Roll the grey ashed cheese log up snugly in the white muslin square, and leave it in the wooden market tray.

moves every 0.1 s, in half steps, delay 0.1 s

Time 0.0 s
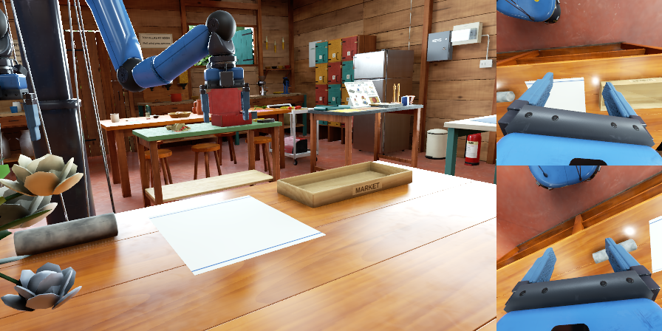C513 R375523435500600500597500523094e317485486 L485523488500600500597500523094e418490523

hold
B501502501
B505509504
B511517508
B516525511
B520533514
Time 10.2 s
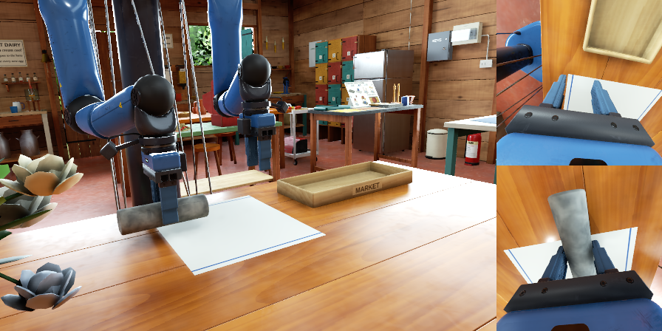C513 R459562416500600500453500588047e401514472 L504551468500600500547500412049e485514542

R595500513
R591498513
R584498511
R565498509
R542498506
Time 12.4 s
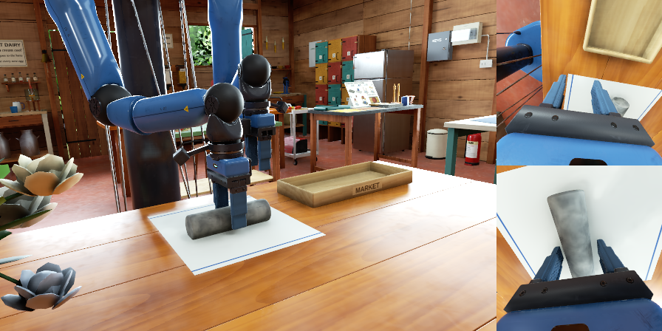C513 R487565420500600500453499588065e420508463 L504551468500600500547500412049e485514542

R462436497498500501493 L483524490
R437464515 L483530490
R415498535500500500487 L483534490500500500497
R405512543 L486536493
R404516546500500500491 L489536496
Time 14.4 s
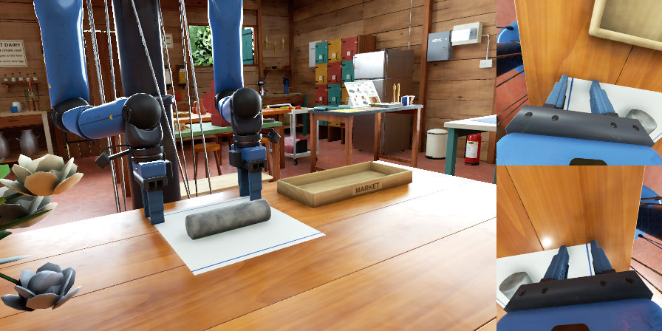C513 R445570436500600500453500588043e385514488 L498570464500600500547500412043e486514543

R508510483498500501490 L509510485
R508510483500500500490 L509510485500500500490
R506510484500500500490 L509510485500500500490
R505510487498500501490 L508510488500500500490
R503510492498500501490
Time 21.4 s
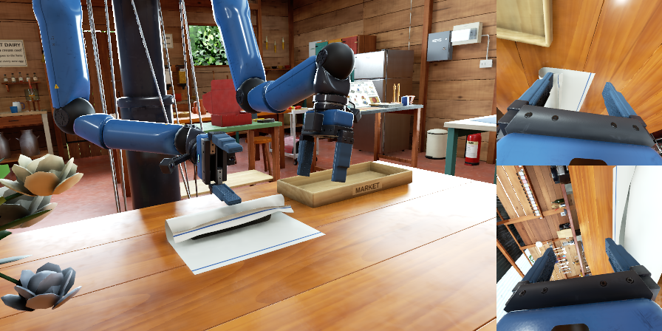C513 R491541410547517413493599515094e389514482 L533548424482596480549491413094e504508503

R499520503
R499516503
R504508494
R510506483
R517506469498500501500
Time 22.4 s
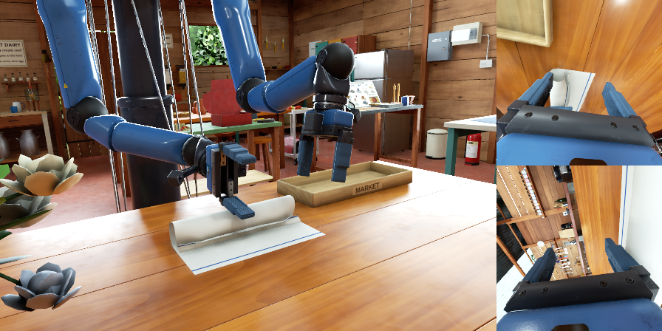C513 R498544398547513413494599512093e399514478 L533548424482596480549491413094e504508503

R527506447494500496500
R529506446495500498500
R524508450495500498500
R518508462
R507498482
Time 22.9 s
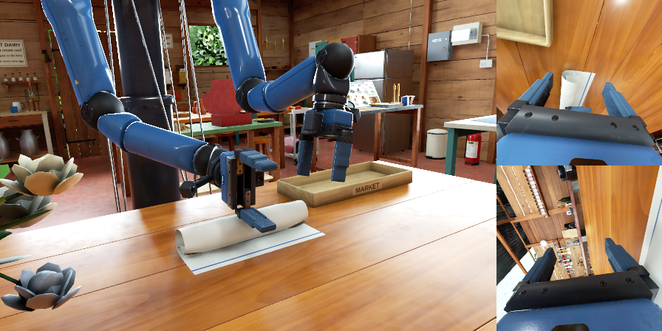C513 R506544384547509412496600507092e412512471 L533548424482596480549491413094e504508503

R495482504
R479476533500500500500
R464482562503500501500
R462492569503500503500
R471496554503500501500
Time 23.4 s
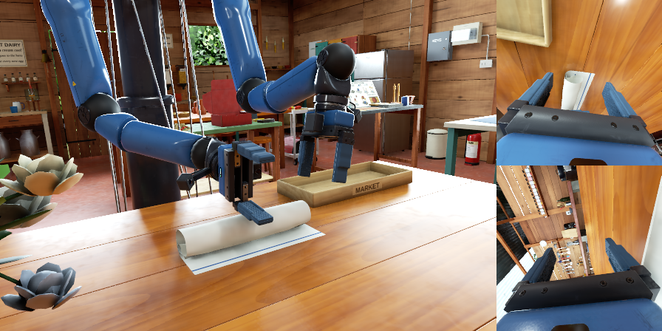C513 R503541389547511412495599509094e406513474 L533548424482596480549492413094e504508503

R483498531
R493500510500500500500
hold
R502500499
hold
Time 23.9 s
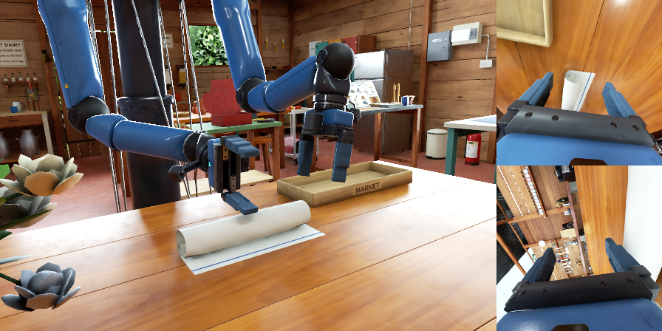C513 R499541396547512413494599511094e400514478 L533548424482596480549491413094e504508503

hold
hold
R501498502
hold
hold
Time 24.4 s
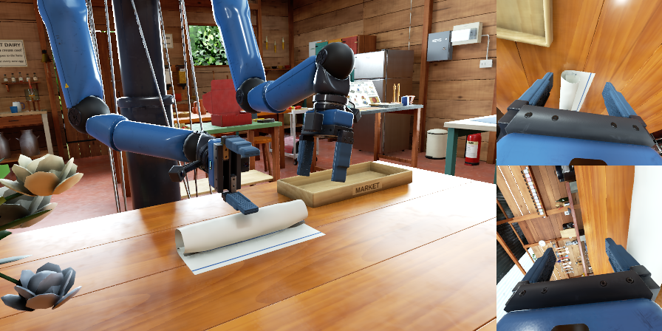C513 R499540397547512413494599511094e400514478 L533548424482596480549491413094e504508503

hold
hold
R494508507
R490516513
R491516510
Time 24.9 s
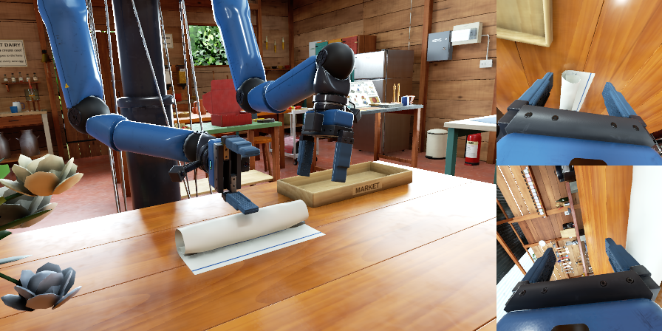C513 R499541397547512413494599511094e399514478 L533548424482596480549491413094e504508503

R497512503
R504510489
R513510475500500500500
R521512458499500498500
R527512447497500499500
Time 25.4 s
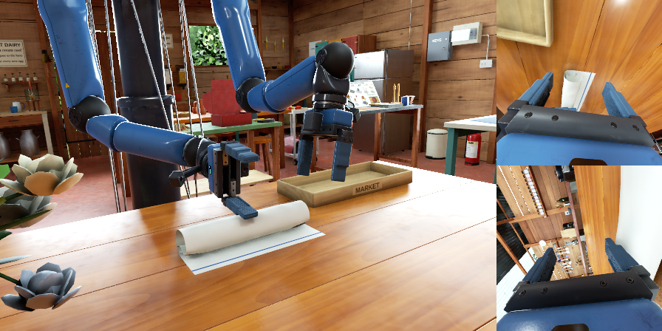C513 R499543396547511412495599510093e401514477 L533547424482596480549491413094e504508503

R531510441497500499500
R531504441497500499500
R529506441497500499500
R530506443497500497500
R526502449497500497500
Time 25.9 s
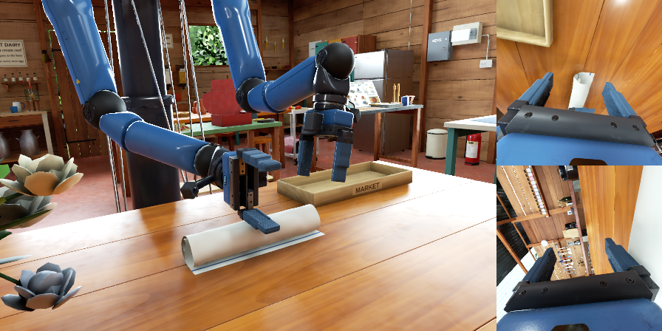C513 R507544381547508412496600507093e414511469 L533548424482596480549491413094e504508503

R519502463
R507490486
R493478510500500500500
R479480537503500503500
R469490555506500504500
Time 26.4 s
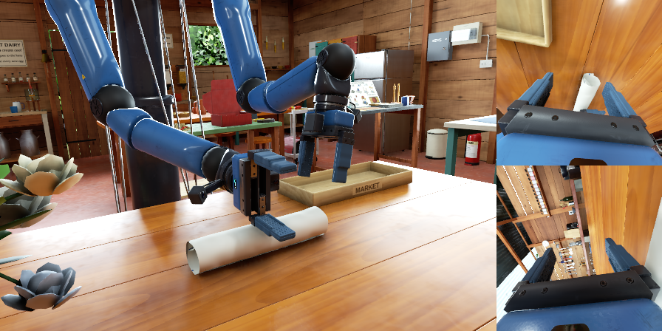C513 R511542374547507412497600506094e419509465 L533548424482596480549492413094e504508503

R470496552506500504500
R481498537505500502500
R492500517
hold
hold
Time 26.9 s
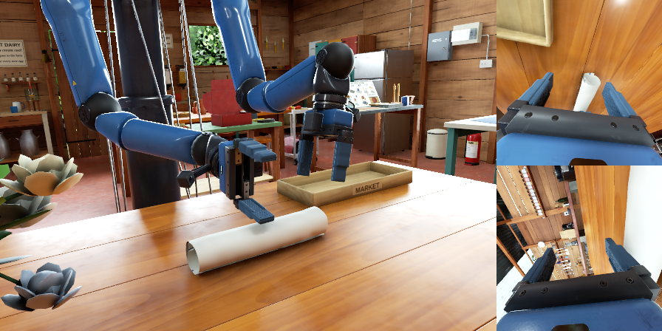C513 R505541385547513413494599512094e409512472 L533548424482596480549491413094e504508503

hold
hold
hold
hold
hold
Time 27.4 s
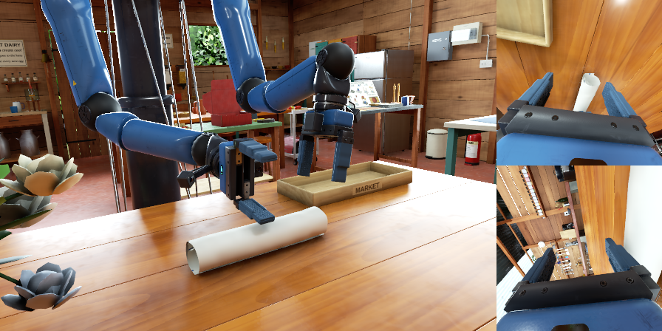C513 R505540385547513413494599511094e409512472 L533548424482596480549491413094e504508503

hold
hold
hold
hold
R497508503
R496514506
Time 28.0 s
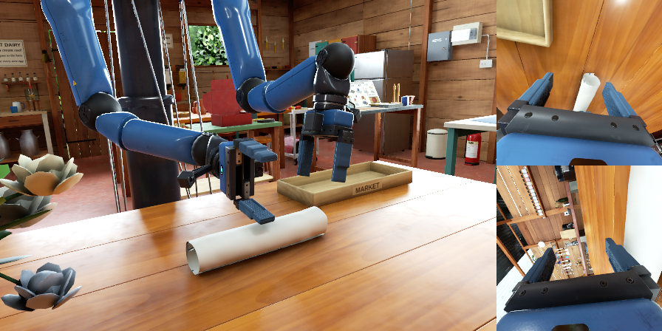C513 R505541385547512413494599511094e409512472 L533548424482596480549491413094e504508503

R498514505
R500510500
R507506486497500499500
R514506472495500498500
R521508458495500498500
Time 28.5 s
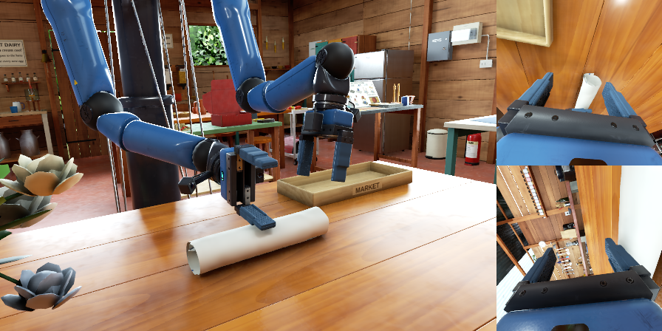C513 R506543384547510412495599509093e411512471 L533547424482596480549491413094e504508503

R526510449495500498500
R523510453495500498500
R518508466
R507490482497500499500 L493502488
R495470493500500500500 L483504477500500496500
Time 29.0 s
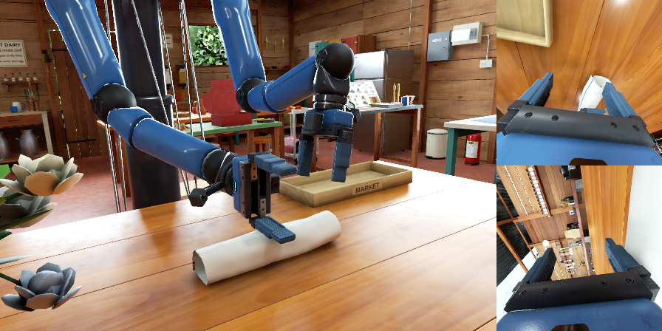C513 R512543373547506412497600505094e421508463 L533548424482596480549491413094e504508503

R468464501506500504500 L471504464503500492500
R439470505514500507500 L460504454502500490500
R417484506517500510500 L455506448501498488500
R407496508520500511500 L454506444501498488500
R403504508522500510500 L452508440503500488500
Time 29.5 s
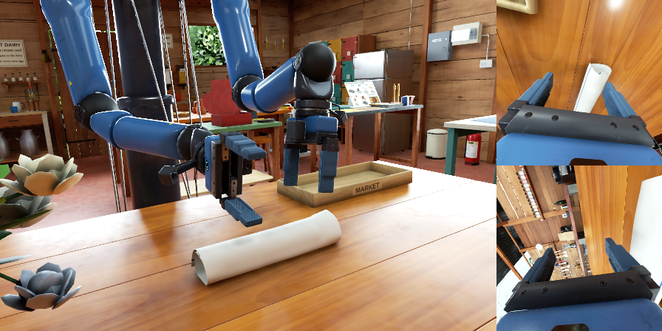C513 R497537373546518413491598516094e408512470 L523550412490598482549489414094e502506497

R400506506523500512500 L451508438503500488500
R400506506523500514500 L451508438501500488500
R401506508523500512500 L452508440501500488500
R404506509521500513500 L456506445501500488500
R410506509520500511500 L461504451501500488500
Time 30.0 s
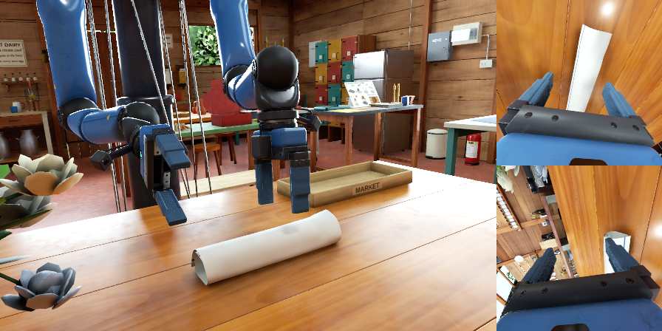C513 R469538376543542420480591537094e392514481 L510552395502599485548486413094e496500484

R430504509517500508500 L469504463501500493500
R452502506510500507500 L480502474500500496500
R477500501504500505500 L493502488
R494502501 L498500496
hold
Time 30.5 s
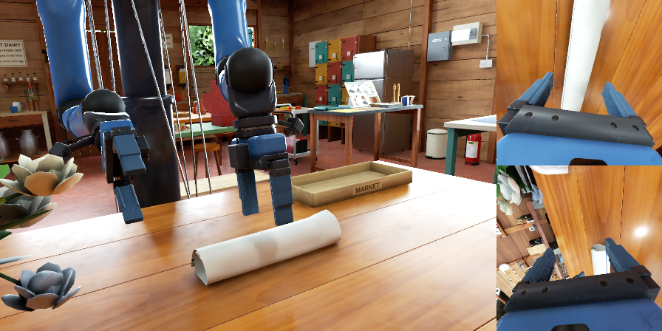C513 R455539377541552425475585546094e388514488 L504553387507599486547484413094e493494475

R500500500
L498500501500500500497
L499514498
L501530497500500500493
L505544496
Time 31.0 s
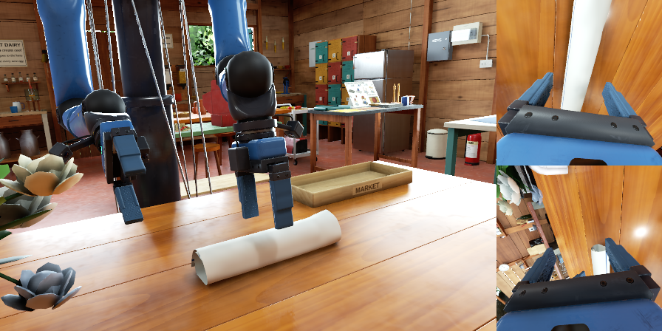C513 R455539377540552425475585546094e388514488 L504555387507599486547484413094e493494475

L504550494500498500493
L502544495
L500534496
L501518497
hold
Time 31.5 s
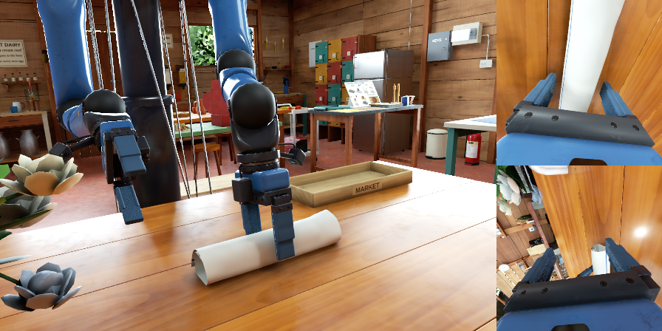C513 R455539377540552425475585546094e388514488 L505567385507599486548485413084e493491471

hold
L501500502500500500463
hold
L500500500
hold
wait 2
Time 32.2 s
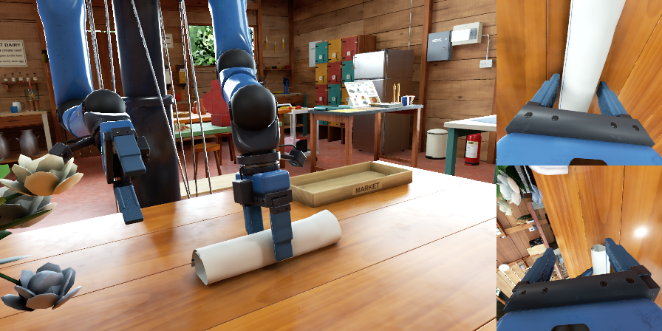C513 R455539377540552425475585546094e388514488 L505567386507599486548485413064e493491471

hold
hold
L500498500500500500496
L502482505
L507462510
L509440516
